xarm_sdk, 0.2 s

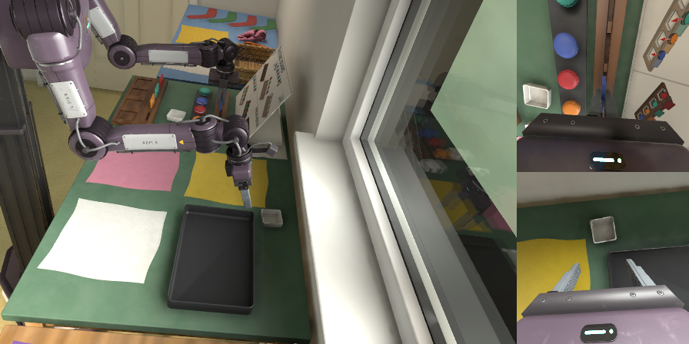R 549 -337 93, 29 -8 -96, -24 -97 0, 85. L 574 217 75, 0 0 -100, 97 -24 0, 5. Base. Camera 246 -1150 846, 29 74 -61, 96 -25 16
right.set_servo_cartesian([548.6, -336.7, 93.5, 179.8, -17.2, -14.1])
right.set_gripper_position(660)
left.set_servo_cartesian([573.7, 217.4, 75.0, 179.8, 0.0, 75.9])
left.set_gripper_position(38)
base.move(0.0, 0.0, 0.0)

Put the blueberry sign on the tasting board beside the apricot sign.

right.set_servo_cartesian([548.4, -336.7, 93.6, 179.8, -17.2, -14.1])
left.set_servo_cartesian([550.1, 214.7, 93.1, 180.0, 0.1, 75.9])
left.set_gripper_position(35)
base.move(0.1, 0.2, 0.0)
